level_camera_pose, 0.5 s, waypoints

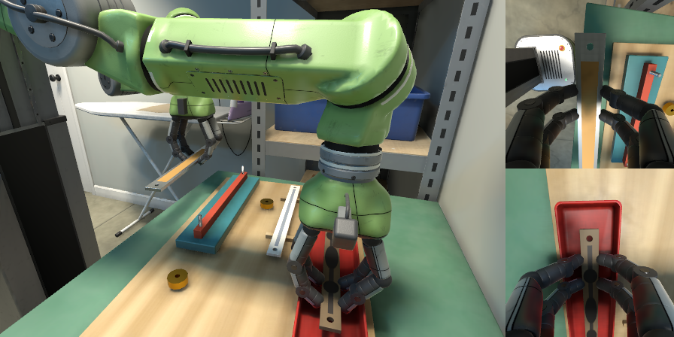R 94 260 258, -2 100 -5, -96 -1 27, 14, tips 18 -15 144, 18 16 145, -18 16 145, -18 -15 145. L -131 206 601, 0 100 0, 96 0 -26, 24, tips 18 19 145, 18 -21 146, -18 -21 146, -18 20 145. Base. Camera 297, 0 37 93, 100 1 0
R524565314498600495404499527014t500500500i500500500m500500500r500500500 L467551400500600500596500474024t500500500i500500500m500500500r500500500 B500500500

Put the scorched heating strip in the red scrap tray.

R524565314498600494404500527000t500529481i500456467m501457468r501542468 L467551400500600499596500474010t500460472i500556453m500556453r500446457
